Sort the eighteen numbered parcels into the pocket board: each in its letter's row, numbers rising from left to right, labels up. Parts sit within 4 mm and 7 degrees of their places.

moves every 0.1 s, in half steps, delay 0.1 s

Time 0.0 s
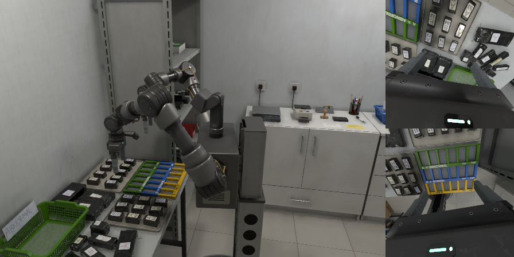C522 R437667658500600500508500600110e489595694 L414676568500600500492500400110e465585524

hold
R509500499
R520500498e523488500
R535500496e534486503
R545498497
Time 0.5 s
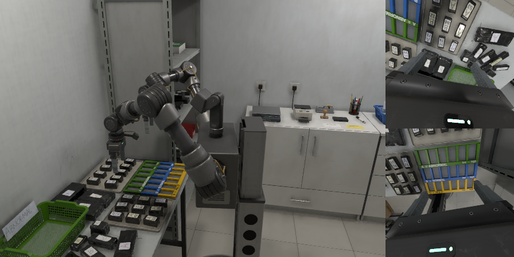C522 R439667658500600500508500600110e491594694 L414677568500600500492500400110e464585524

R554498497
R556500497
R558500496
R555500496
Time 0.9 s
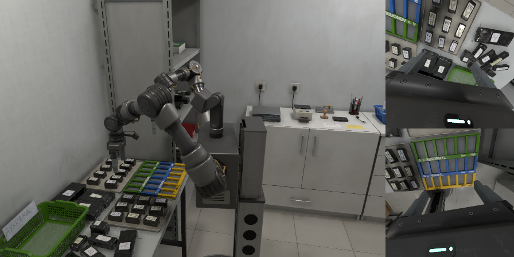C522 R450667657500600500508500600110e498594697 L414676568500600500492500400110e465585524

R548498495
R539500496
R527500498
hold
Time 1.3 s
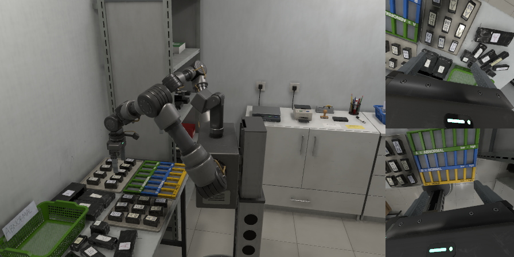C522 R459667656500600500508500600110e505594701 L415676568500600500492500400110e464585524

hold
hold
hold
R500498500
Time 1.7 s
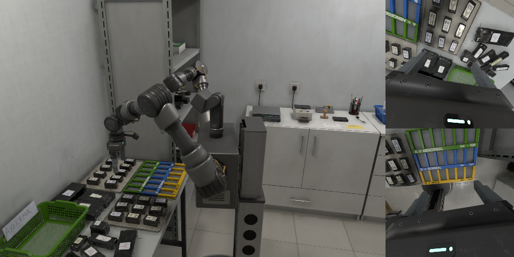C522 R459667656500600500508500600110e506594701 L414676568500600500492500400110e465585524

R502496499
R502492499e497494502 Le496494500
R500488500e495490503 Le493490500
R500484500e495484503 Le491486501
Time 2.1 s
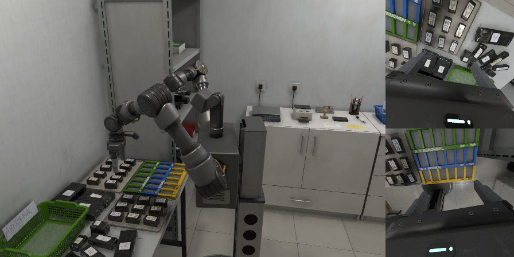C522 R460665656500600500508500600110e506593701 L414676568500600500492500400110e464584524

R500482500e498482501 Le489488502
R500478500e500478500 L500502500e489486502
R500476500e500476500 Le488484503
R500472500e500472500 Le488482503
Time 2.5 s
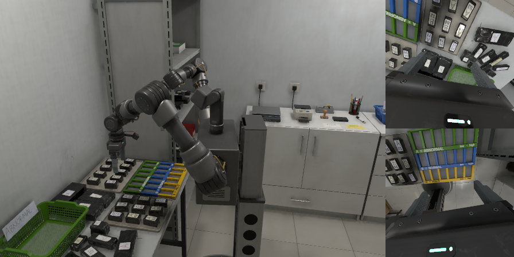C522 R460661656500600500508500600110e505589702 L414677568500600500492500400110e462581524

R500470500e500470500 Le485480502
R500466500e500466500 Le483480503
R500464500e500464500 Le483478503
R502462499e500462500 Le481476504
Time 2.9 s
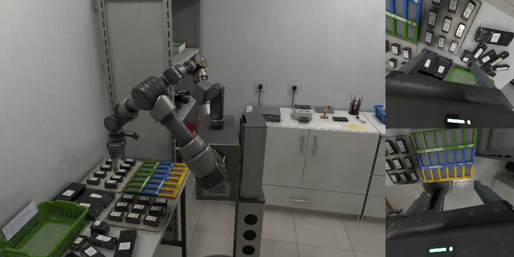C522 R459655656500600500508500600110e506583701 L414677568500600500492500400110e459577525

R502460499e500460500 Le480476505
R500458500e500456500 Le478474506
R500454500e498454501 Le478474506
R499454498e498454501 Le476474507
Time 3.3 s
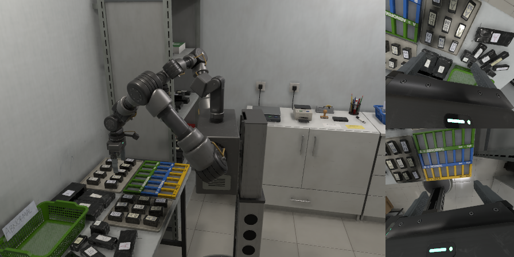C522 R460647656500600500508500600110e506574702 L414677568500600500492500400110e455572526

R499452498e500454500 Le477476509
R500452500e502452499 Le479476508
R500450500e502452499 Le477478509
R502450499e502452499 Le477478509
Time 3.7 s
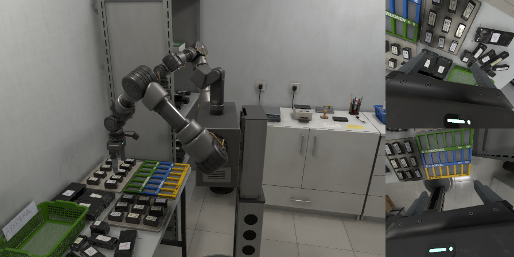C522 R459637656500600500508500600110e506565701 L414677568500600500492500400110e450568528

R500448500e502452499 Le477480509
R500448500e503452498 Le478480510
R500450500e501452497 Le480482509
R500452500e502452499 Le480482509
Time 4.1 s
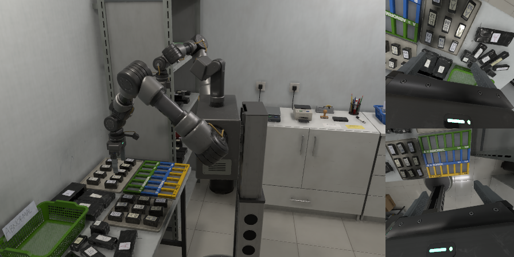C522 R460627656500600500508500600110e506556701 L414677569500600500492500400110e446564530

R500454500e500454500 Le479482508
R500454500e498454501 Le480482509
R501454497e500454500 Le480484509
R500454500e500454500 Le480484509
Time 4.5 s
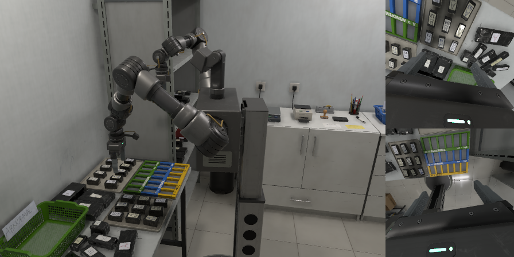C522 R460618656500600500508500600110e506547701 L414677568500600500492500400110e442560532

R500452500e500454500 Le480486509
R500454500e498454501 Le479486508
R502456499e498454501 Le478488506
R500458500e498454501 Le479490503
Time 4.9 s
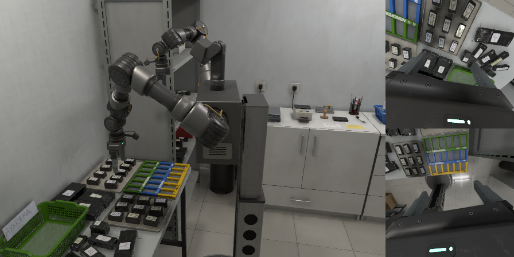C522 R460609656500600500508500600110e506538701 L414677568500600500492500400110e438558533

R500458500e498456501 Le479492503
R500460500e497456502 Le480492502
R502462499e497458502 Le481492504
R502464499e497460502 L502498499e483492503
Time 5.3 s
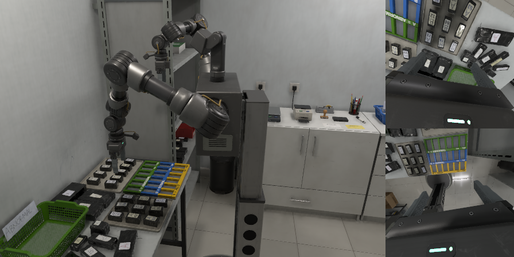C522 R460601656500600500508500600110e506529701 L414677568500600500492500400110e434556534

R500466500e498466501 Le487494501
R500468500e500470500 Le488496500
R500474500e500474500 Le491498501
R500476500e502476499 Le491496501
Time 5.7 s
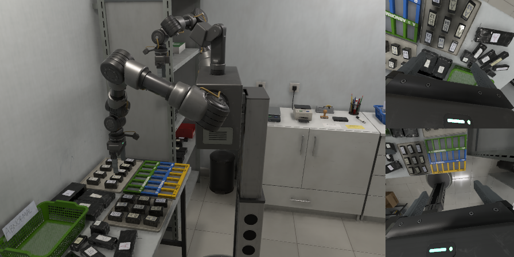C522 R460596656500600500508500600110e505524702 L414677568500600500492500400110e432556534

R500478500e500478500 Le493498500
R502480499e500482500
R502484499e500486500
R502490499e500490500
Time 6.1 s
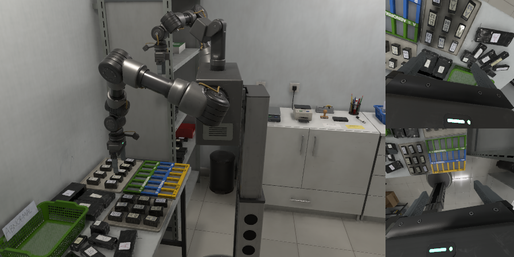C522 R460591656500600500508500600110e505519702 L415677568500600500492500400110e430555534

R500492500 L500498500
hold
hold
hold
L498498489500486500476e491506477
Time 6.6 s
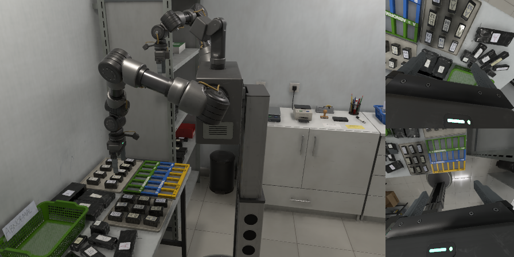C522 R460591656500600500508500600110e506519702 L414677568500600500492500400110e430555535

L494500478500472500500e483516455
L489502453500460500500e475524425
L486504432500454500500e474530400
L485506407500446500500e475542373
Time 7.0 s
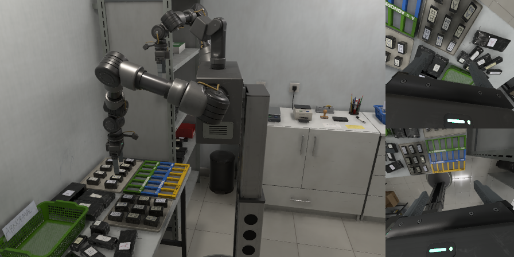C522 R460590657500600500508500600110e505518702 L413677563500600500512500401086e425559522

L486512392500440500500e482554358
L489516382500434500500e493562345
L497520379500430500500e506562351
L503522382500426500500e518560360
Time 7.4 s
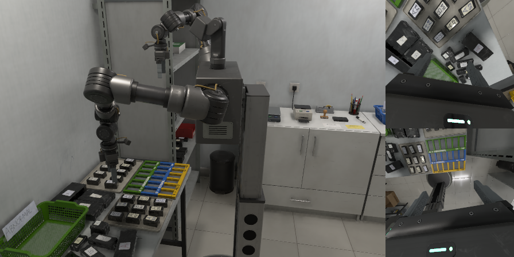C522 R459590656500600500508500600110e505518702 L411679545500600500546500411086e423567500

L509526384500422500500e528562370
L514530385500418500500e538562378
L521532386498418501500
L530534388498416501500
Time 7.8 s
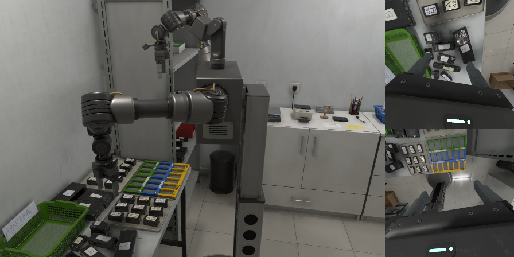C522 R460591656500600500508500600110e506519702 L412684522500600501584500446086e428579474

L534534392500416500500
R500500500 L541536395500416500500
R500500500 L546536397500416500500
L553536400500418500500
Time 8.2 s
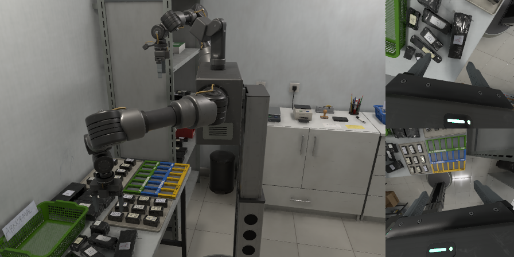C522 R460590656500600500508500600110e506519701 L419692498500600500600500508086e442588450

L558538401500418500500e583540417
L566536406500422500500
L570532410500424500500
L578530415500428500500
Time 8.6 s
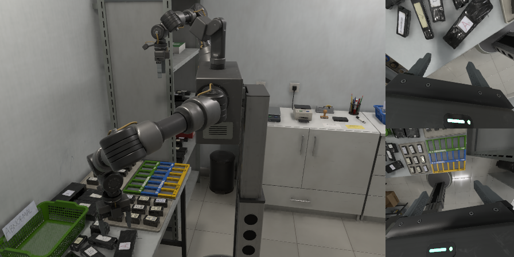C522 R459590656500600500508500600110e505518702 L431699478500600500581500558086e459594434

L583526419500432500500
L581520429500440500500
L575514442500444500500
L561508458500452500500
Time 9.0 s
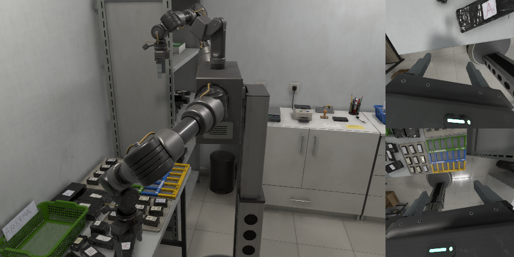C522 R460590656500600500508500600110e505518702 L446704463500600500548500588086e477596423

L546504471500458500500
L526500485500472500500
L515500494499484498500
hold
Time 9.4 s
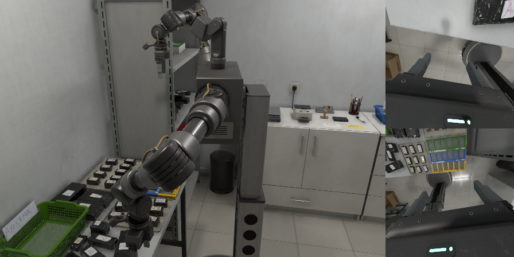C522 R460590656500600500508500600110e505518702 L454704458499600500525500597086e484596421

L502500499
hold
hold
hold
B500500499
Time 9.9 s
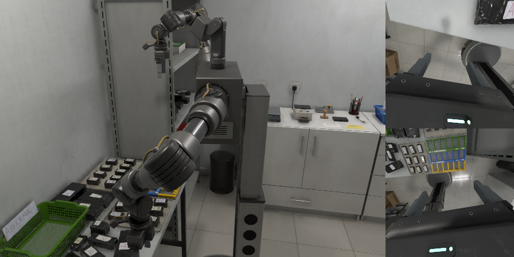C522 R460590656500600500508500600110e505518702 L455704458500600500523500597086e484596420

B500500494
B501500487
B501500479
B502500473
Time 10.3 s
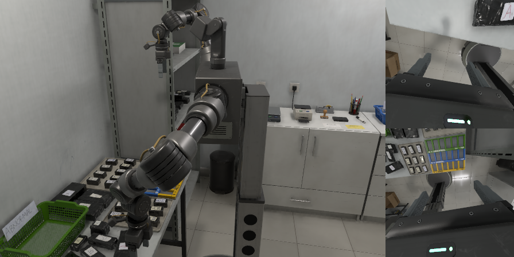C522 R462590658500600500511500599110e509518703 L451704460500600500526500597086e479596422

B502500467
R502500503 L498500501 B503500461
L498500501 B503500454
B503500449
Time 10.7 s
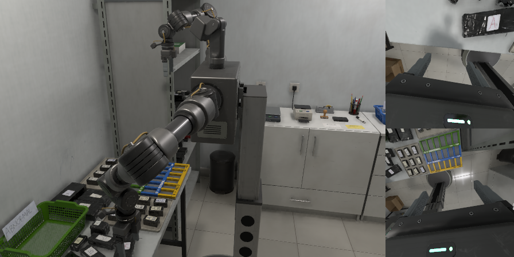C522 R471590667500600500522500598110e523518705 L438704471500600500536500593086e461596430

L499498503 B503500444
B504500438
B504500433
B505500428
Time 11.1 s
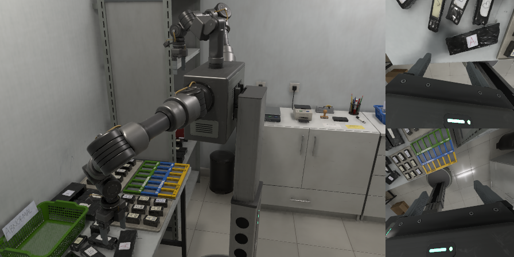C522 R484590676500600500536500593110e538518706 L422704487500600500550500587086e443596441

R501500502 B505500426
B505500422
B505500418
L501500502 B505500414
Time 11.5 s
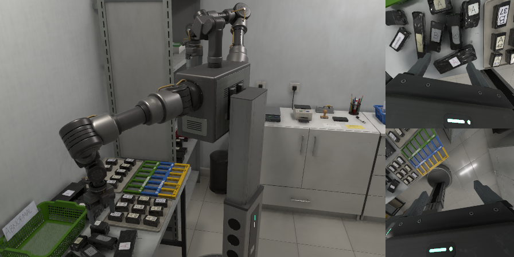C522 R509590686500600500558500581110e572518702 L402704519500600500570500572086e408596472

B505500413
B506499411
B506499411
B506499410
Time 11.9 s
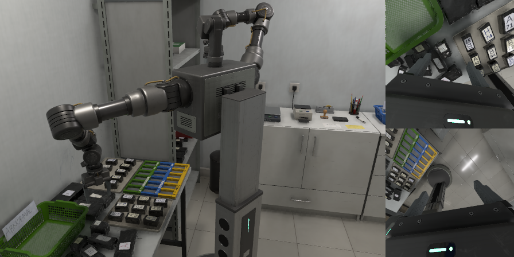C522 R536590691500600500577500564110e601518690 L391704555500600500585500552086e385596508

R502500499 B506499410
B506499411
B505499413
B505499414
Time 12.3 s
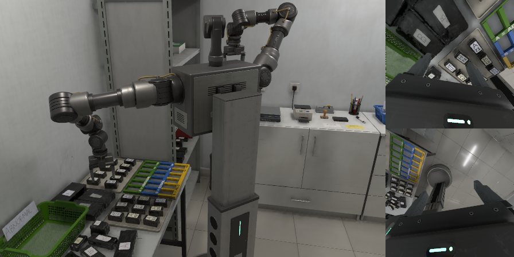C522 R564590688500600500590500543110e626518670 L389704594500600500596500529086e371596550

B505499416
B505499419
B505500423
L499500498 B505500426
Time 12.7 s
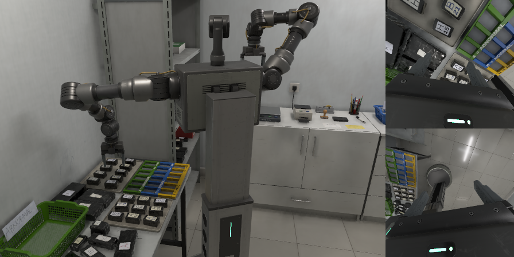C522 R588590679500600500598500520110e645518647 L396704628500600500600500506086e368596590

B504500429
R500500500 B504500435
B504500440
B504500446
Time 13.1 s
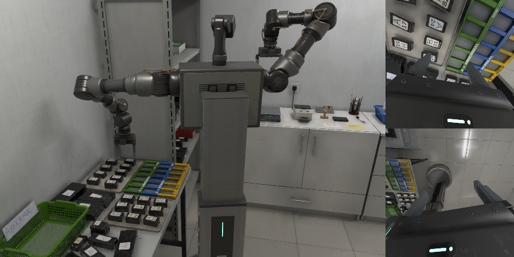C522 R606590667500600500600500501110e655518626 L407704655500600500599500486086e373596622

R498500501 L499500498 B503500451
B502500457
B502500463
R499498498 B502500470
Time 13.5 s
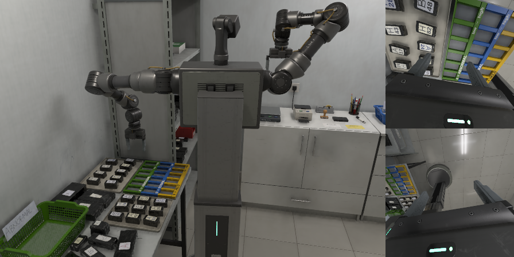C522 R615590659500600500599500490110e659518614 L417704670500600500597500475086e378596639

B502500476
R498500501 B501500483
R497500502 L497500499 B500500490
hold
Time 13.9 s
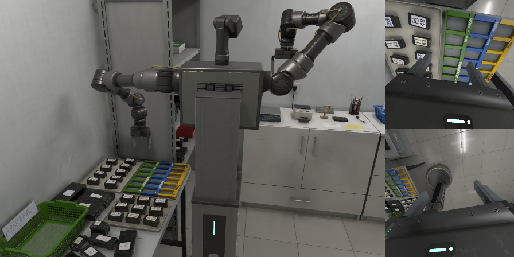C522 R620590654500600500599500483110e661518605 L422704677500600500595500469086e382596651

hold
hold
hold
hold
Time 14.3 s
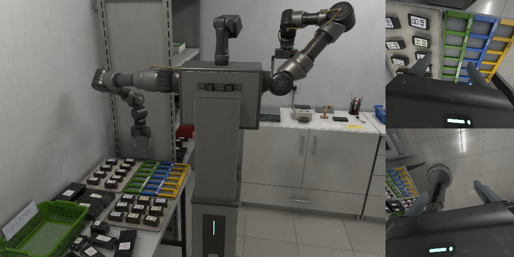C522 R619590654500600500599500483110e661518604 L422704677500600500595500468086e383596651

L497508502
L491516501
L479532503
L465544507500498500500
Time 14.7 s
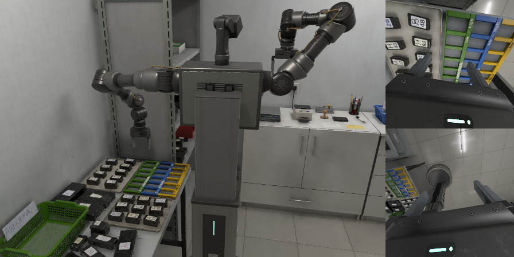C522 R620590654500600500599500483110e661518604 L421706677500600500595500468086e383596651

L445556509
L431562513
L421564516
L419564515502498499500
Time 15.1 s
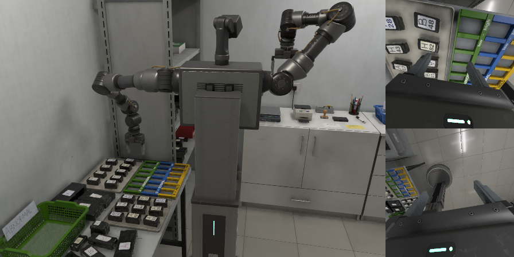C522 R620590654500600500599500483110e661518604 L410718679500600499595500469086e383599652

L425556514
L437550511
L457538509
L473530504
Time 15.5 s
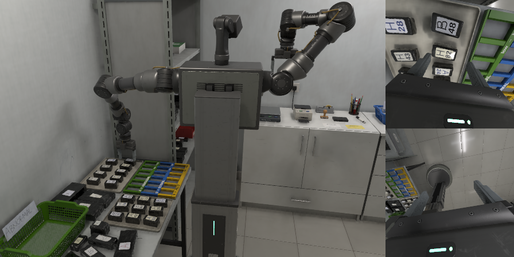C522 R619590654500600500599500483110e661518604 L395730682500600500595499470086e386605654

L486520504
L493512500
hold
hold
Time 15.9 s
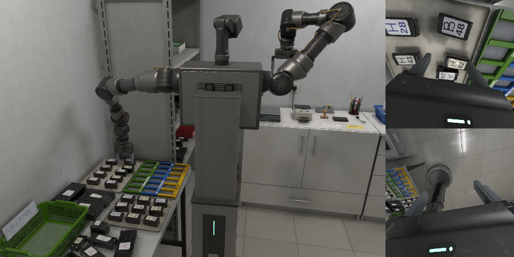C522 R620590654500600500599500483110e661518604 L393732683500600500595500470086e386607655

hold
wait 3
L508498493
L514498485
L522498474500498500500
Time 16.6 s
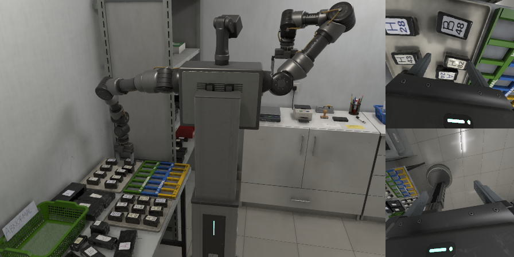C522 R620590654500600500599500483110e661518604 L394732682500600500595500470086e386607655

L524498470
L520500475
L511502487
L504502495
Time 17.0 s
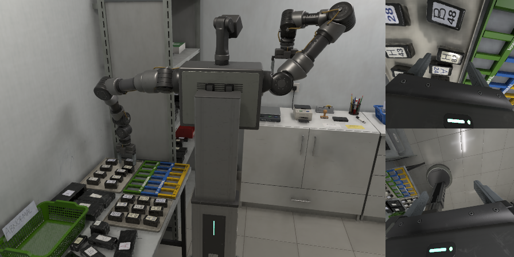C522 R620590654500600500599500483110e661518604 L398732677500600500596500471086e385606652

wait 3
L500500500
hold
hold
L498514501
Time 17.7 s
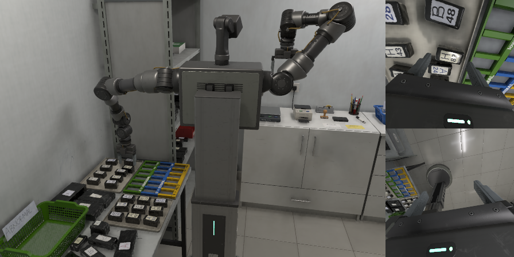C522 R620590654500600500599500483110e661518604 L398732677500600500596500471086e385606652

L499528503500502500500
L498538501
L500538500
L500530500
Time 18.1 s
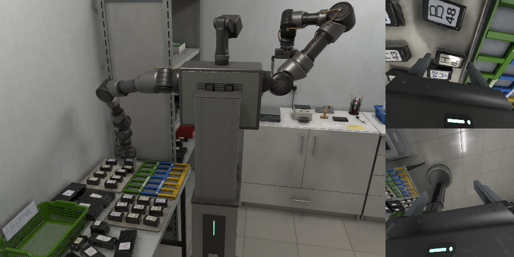C522 R620590654500600500599500483110e661518604 L398739677500600500595500470086e388611655

L500520500
L500510500
hold
hold
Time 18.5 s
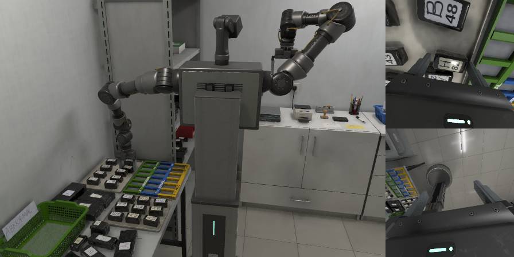C522 R620590654500600500599500483110e661518604 L398742677500600500595500470086e389613656

L500500500500500500483
hold
hold
hold
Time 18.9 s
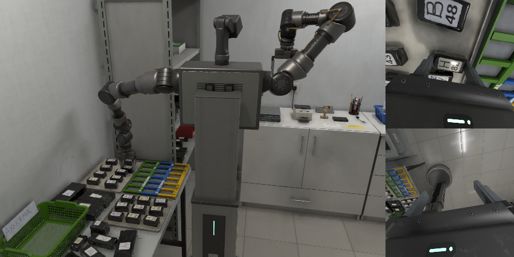C522 R620590654500600500599500483110e661518604 L398742677500600500595500470071e389613656

hold
L500500500500500500497
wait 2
L500490500
L500478500
L503456501
L509440499
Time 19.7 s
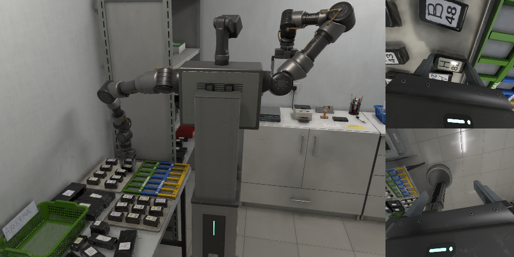C522 R619590654500600500599500483110e661518604 L398739677500600500595500470071e388612656

L534436503
L561446506
L591464509500498500500
L608478511
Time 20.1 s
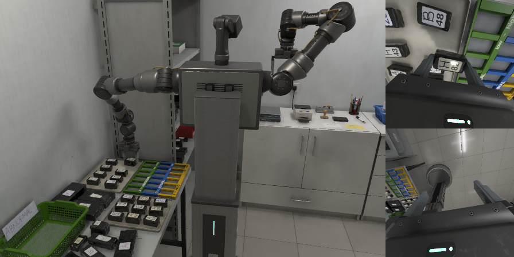C522 R619590654500600500599500483110e661518604 L409727678500600500596500471071e385605653

L618492512498496501500
L619498514
L618500512500496500500e552528569
L618500512500496500500
